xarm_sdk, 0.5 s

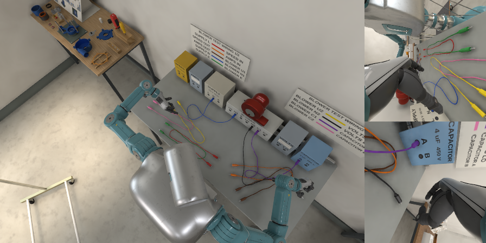R 483 -463 94, -13 -63 -77, 98 -21 0, 13, tips 18 27 106, 17 67 107, 6 43 74. L 380 423 145, 58 -27 -77, 42 91 0, 72, tips 15 12 123, 15 -105 124, 6 -44 74. Base. Camera 29 -170 1358, 23 35 -91, 69 -72 -11
right.set_servo_cartesian([483.3, -462.6, 93.7, 179.7, 39.9, 77.5])
right.set_gripper_position(114)
right.move_thumb(17.6, 27.4, 106.4)
right.move_index(17.3, 67.0, 107.4)
right.move_middle(6.5, 43.5, 73.7)
left.set_servo_cartesian([380.4, 423.4, 144.6, -179.8, 40.0, 155.0])
left.set_gripper_position(637)
left.move_thumb(15.2, 12.2, 123.0)
left.move_index(15.5, -105.4, 123.8)
left.move_middle(6.1, -44.0, 74.1)
base.move(0.0, 0.0, 0.0)

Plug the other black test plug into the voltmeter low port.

right.set_servo_cartesian([484.3, -464.0, 48.7, 179.7, 39.9, 77.4])
right.set_gripper_position(116)
right.move_thumb(18.1, 27.8, 106.4)
right.move_index(17.2, 66.9, 107.3)
right.move_middle(6.5, 43.3, 73.4)
left.set_servo_cartesian([380.4, 423.6, 144.5, -179.8, 40.0, 155.0])
left.set_gripper_position(636)
left.move_thumb(15.2, 12.0, 123.1)
left.move_index(15.9, -105.7, 124.2)
left.move_middle(6.1, -43.9, 74.0)
base.move(0.0, 0.1, 0.0)
